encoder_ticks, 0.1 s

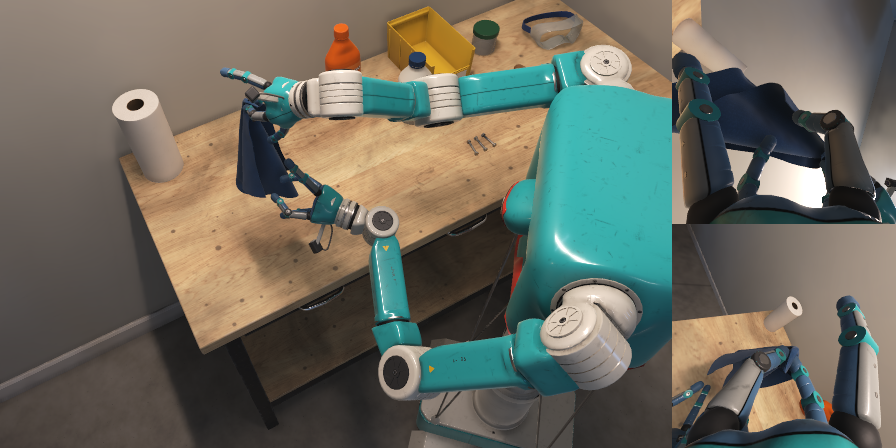R joints 89 -3 -23 62 -7 -97 140, 640 9 1360, 87 -17 -47, -20 -98 -1, 0, tips 0 -1 124, 75 0 123, 0 11 124, -75 0 122. L joints 44 14 -53 94 -51 -63 -10, 597 33 1171, 98 -6 19, 6 100 -1, 30, tips 0 22 123, 95 0 110, 0 -22 123, -95 0 110. Torso joints 570. Camera 240 684 2070, 20 -54 -82, -96 -29 -5
3065,2013,1790,2748,1973,945,3639,0,0,-1,124,75,0,123,0,11,124,-75,0,122,2551,2204,1449,3112,1468,1329,1939,30,0,22,123,95,0,110,0,-22,123,-95,0,110,570

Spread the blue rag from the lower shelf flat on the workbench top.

3066,2013,1790,2748,1973,945,3639,0,0,17,112,75,0,123,0,-15,107,-75,0,122,2553,2210,1452,3100,1469,1342,1947,31,0,22,123,96,0,109,0,-21,123,-96,0,109,570
